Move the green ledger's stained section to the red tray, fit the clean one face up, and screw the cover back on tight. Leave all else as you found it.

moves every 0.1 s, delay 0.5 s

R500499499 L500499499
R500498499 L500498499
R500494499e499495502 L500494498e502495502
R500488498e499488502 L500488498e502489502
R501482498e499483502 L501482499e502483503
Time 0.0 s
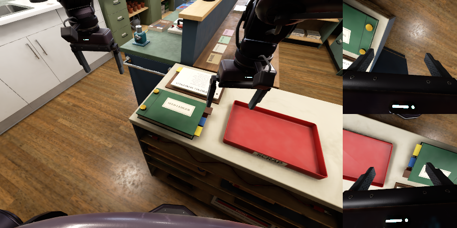C551 R542579323500600500400500507110e596503271 L442575360500600500400500507110e416503288 E504550

R501478498e499480502 L501478499e503481503
R500474499e498478501 L500473499e505478502
R500475499e497478501 L500474499e505479502
R500478499e498479502 L500478498e503480502
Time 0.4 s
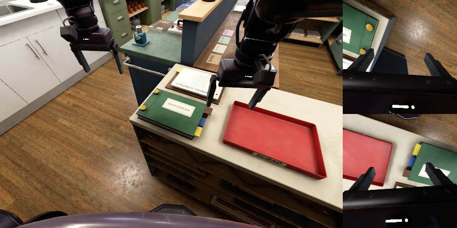C551 R542579323500600500400500507110e596503271 L442575360500600500400500507110e416503288 E504550

R500480499e498480502 L500480498e502481503
R500480499e498480502 L500479499e503481503
R500479499e498480502 L500479499e503481503
R500480499e499480502 L501480498e502481503
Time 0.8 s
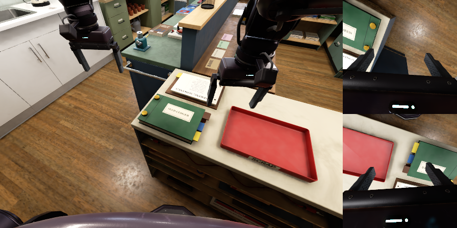C551 R542578323500600500400500507110e596502271 L442573360500600500400500507110e417503288 E504550

R500480499e499480502 L501480498e502481503
R501479498e499480502 L500479498e503480502
R501479498e499480502 L500479499e503480502
R500478499e498480502 L500478499e503480503
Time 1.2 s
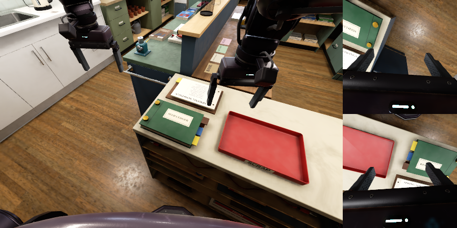C551 R542577323500600500400500507110e596502270 L442573360500600500400500507110e417503288 E504550

R500480499e498480503 L500479498e502481503
R500479499e498480502 L500479498e503480503
R500480498e499480502 L500480498e503481503
R500480498e499480502 L501479499e503481503
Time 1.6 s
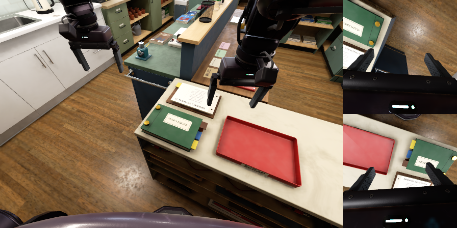C551 R542578323500600500400500507110e596502270 L442573360500600500400500507110e417503288 E504550

R500481499e499481503 L501481499e502482503
R500485499e499482504 L500486498e500483504
R500491499e499488503 L500492498e500489503
L500496499
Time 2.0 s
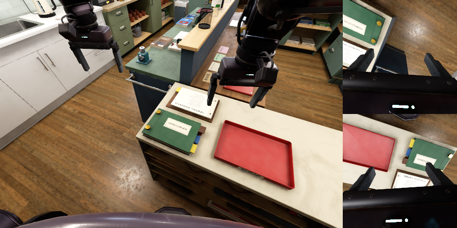C551 R542578323500600500400500507110e596502270 L442573360500600500400500507110e417503288 E504550

hold
hold
hold
hold
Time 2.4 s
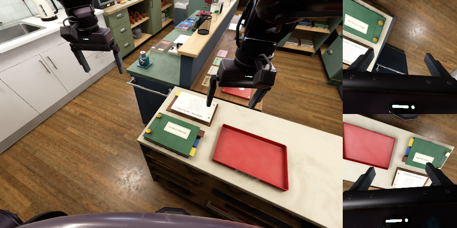C551 R542579323500600500400500507110e596503271 L442575360500600500400500507110e416503288 E504550

B500500498
B502502491
B505505478
B509508464
B512511452
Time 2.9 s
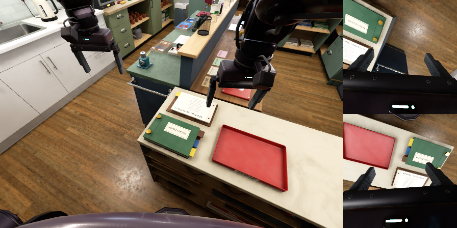C551 R542579323500600500400500507110e596503271 L442575360500600500400500507110e416503288 E504550

B514513443
B516514435
B518515429
B518515427
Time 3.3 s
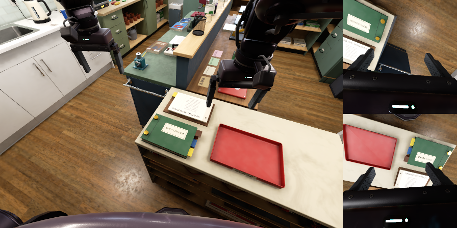C551 R542579324500600500400500507110e596503272 L442575360500600500400500507110e416503289 E504550

B518515428
B517514431
B516513436
B513512444
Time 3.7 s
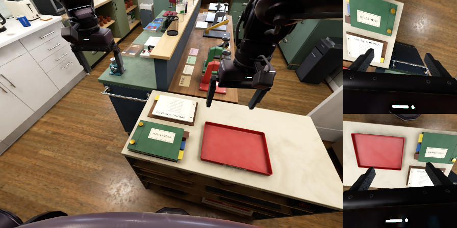C551 R542579323500600500400500507110e597503271 L442575360500600500400500507110e416503288 E504550

B511510455
B508507467
B505504480
hold
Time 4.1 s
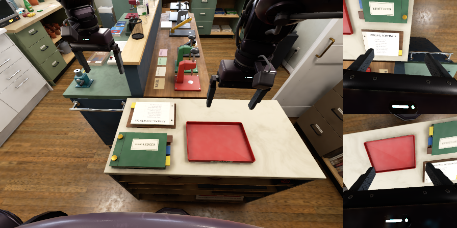C551 R542579323500600500400500507110e596503271 L442575360500600500400500507110e416503288 E504550

hold
hold
hold
hold
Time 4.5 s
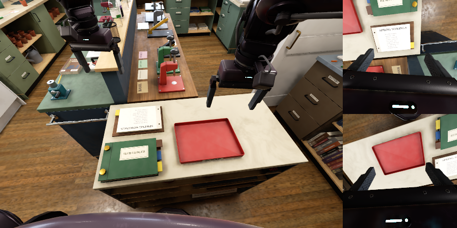C551 R542579323500600500400500507110e596503270 L442575359500600500400500507110e416503287 E504550

R494507498500495500495e494497502 L499507494500507500497
R487515496500489500485e490495504 L497515486500516500490
R478524493500483500500e488499511 L493524477500526500500
R471532492500478500473e485504519 L491532471500535500482
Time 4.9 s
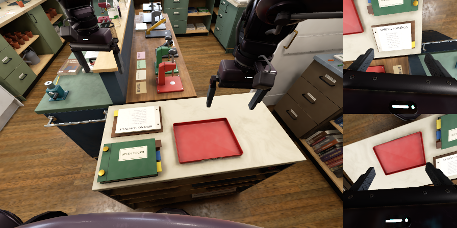C551 R542579323500600500400500507110e596503271 L442575360500600500400500507110e416503288 E504550

R467536492501474500500 L491537468500539500500
R467538492500473500472 L492538468500539499492e470518490
R468538492500474501500 L492537468500539499500e469524493
R468538492500474501489 L492537468500540500493e471526494
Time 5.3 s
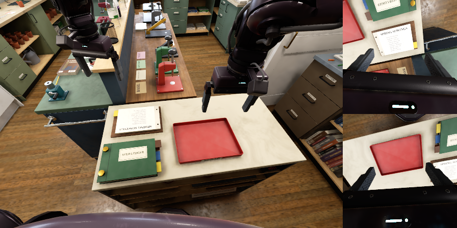C551 R536586322500600500400500492110e593502272 L441582354500600500405500530106e409504285 E504550

R468537491501473501500 L492537467500540500500e473529494
R468537491501473501489 L492537467500540500492e475530493
R468537491500474500500 L493537467500540500500e477532492
R468538492500474500489 L493537468500540500493e480533492
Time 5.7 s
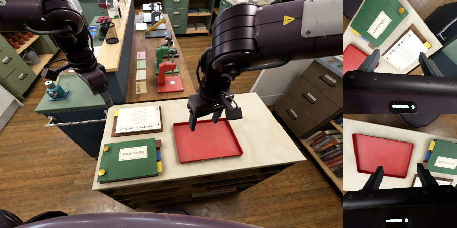C551 R523602319501600499411500454072e584505283 L437598341500600500438500579084e396512280 E504550

R469538492500474501500 L492537468500540500500e481535490
R469537492501474501489 L493537468500539501492e481537488
R469537491501474501500 L494537468501539500500e483540484
R469537491500474500489e461528511 L493536467500540500493e484540481
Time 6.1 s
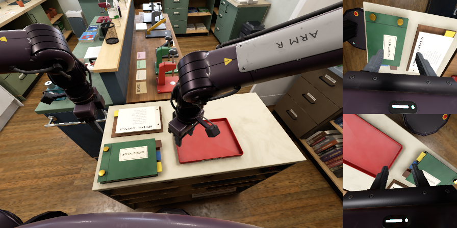C551 R508619316501600500437500422050e569510294 L434615327501600500495500600069e384525275 E504550

R469536492500474500500e469538513 L492535468500539500500e487535480
R471534493501476501496e476543513 L493534470500537500497e491527478
R478526494501482501500e484536509 L495526477501529500500e495517483
R487517495500488500500e489525505 L497517484501519500500e497509488
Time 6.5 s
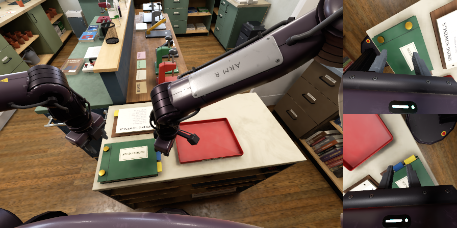C551 R494637312500600500473500404028e551519300 L431632313500600500553500585054e376542269 E504550

R495507497500493500500e494513502 L500507492500510500500e499505495
R499501499
hold
hold
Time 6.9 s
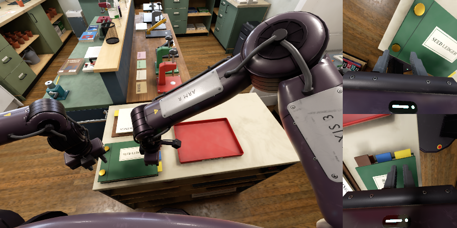C551 R481651310500600500508500400013e541535305 L427647301500600500589500546044e373554260 E504550

L500500499
hold
R502499498
hold
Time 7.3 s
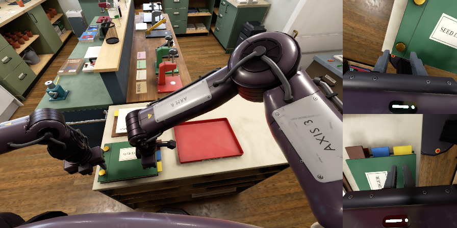C551 R479653309500600500514500401013e539538305 L427649300500600500592500538044e372555258 E504550

R502499498
hold
hold
hold
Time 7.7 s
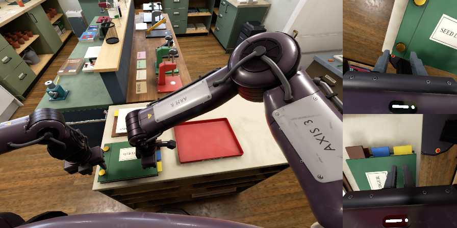C551 R480653309500600500514500401013e539538305 L427649300500600500592500538044e372556258 E504550

R501507499e501511503
R501515500e502521505
R501517500e502526505
R501515500e503523504
R501511499e503518503
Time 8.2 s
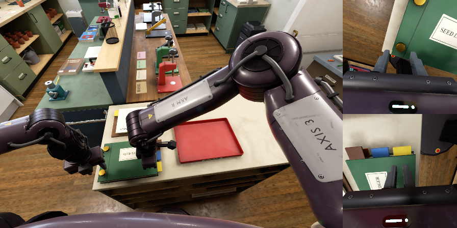C551 R480653309500600500514500401013e539538305 L427649300500600500592500538044e372556258 E504550

R501508499e502512502 L501499498
Re501510501
hold
hold
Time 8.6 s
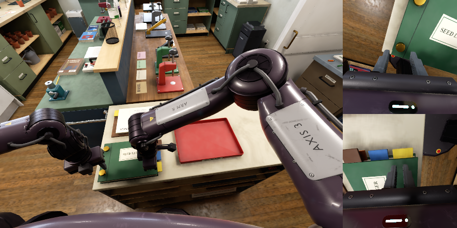C551 R480660309500600500514500401013e541547307 L427649300500600500592500538044e372555258 E504550

hold
R501505499 L501500500500508500500
R501504499 L501502500500519500500
R501502499 L501504500500531500500
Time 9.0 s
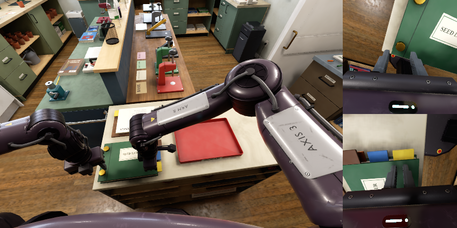C551 R479661310500600500514500401013e542551309 L427649300500600500592500538044e372556259 E504550

R501501498 L501505500501540500497
L501505499501545500500
L500505499500547500500
L501505499500548500500
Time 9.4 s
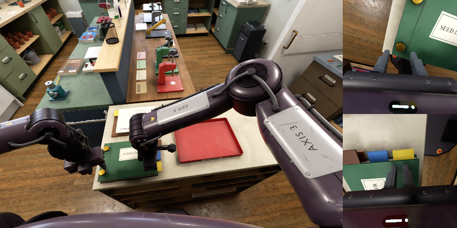C551 R480661310500600500514500401013e542550309 L427649300500600500597500526044e372556259 E504550

L501505500500548500500
L501506499500548500500
L501506499501548500497
L501505499501547500500
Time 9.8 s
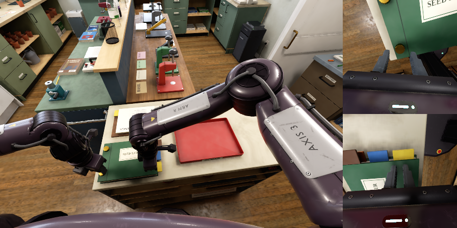C551 R480660310500600500514500401013e542550308 L427652300500600500592500461041e372556259 E504550

L501505500500545500500
L500507500500545500500
L500507500500546500496
L501507499500544500500
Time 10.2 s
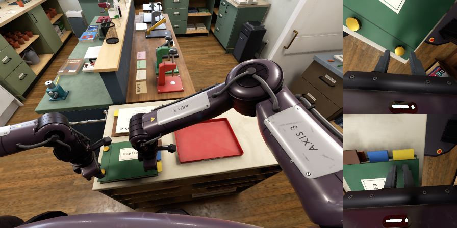C551 R480660309500600500514500401013e542550308 L427655300500600500542500409038e372556261 E504550

L501506499500539500500
L501503498500523500500
L501500499500508500500
hold
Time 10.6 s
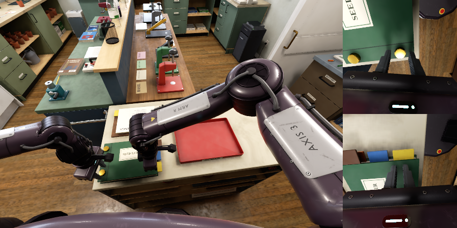C551 R480660309500600500514500401013e542550308 L427658300500600500474500403034e373557262 E504550

hold
hold
hold
L501499498
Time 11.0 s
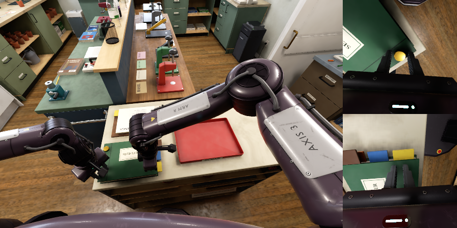C551 R480660309500600500514500401013e542550308 L427660300500600500440500420034e373557263 E504550

hold
L501499498
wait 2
L501499499500500500478
hold
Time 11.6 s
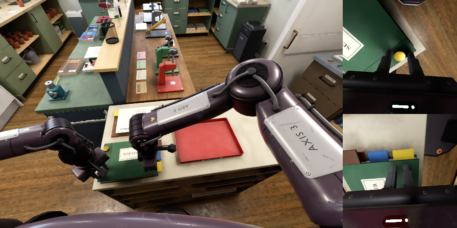C551 R480660310500600500514500401013e542550308 L427660300500600500440500420034e373557262 E504550

hold
hold
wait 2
L501500499500496500500
L501500499500475500500
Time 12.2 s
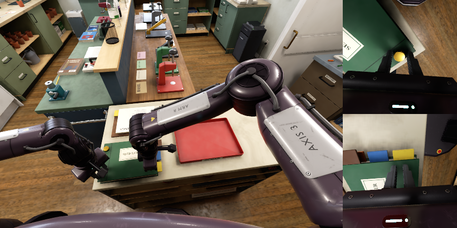C551 R480660309500600500514500401013e542550308 L427660300500600500440500420023e373557262 E504550

L501499499500453500500
L500500499500443500500
L500500499500442500500e500498502
L500500498500442501500
L500500498500441501500
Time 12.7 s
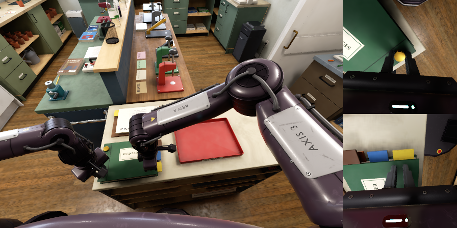C551 R480660310500600500514500401013e542550308 L427660300500600500446500416023e373557262 E504550

L500499498500441500500
L501499498500441500500
L501499498500442500500
L501499498500442500500
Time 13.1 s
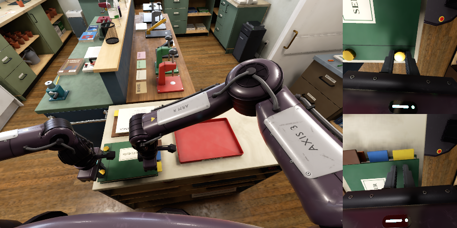C551 R480661309500600500514500401013e542551308 L427660300500600500528500404023e373557262 E504550

L501499498499442500500
L501500498499441500500e501499504
L501500498500441500500
L501499498500442500500
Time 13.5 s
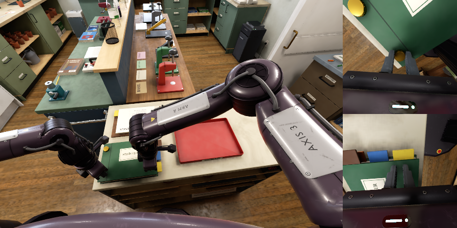C551 R480661309500600500514500401013e542550308 L427660300500600500593500462023e373558262 E504550

L502499498500442500500
L502499498500441500500
L502500498500441500500
L502500498500442500500
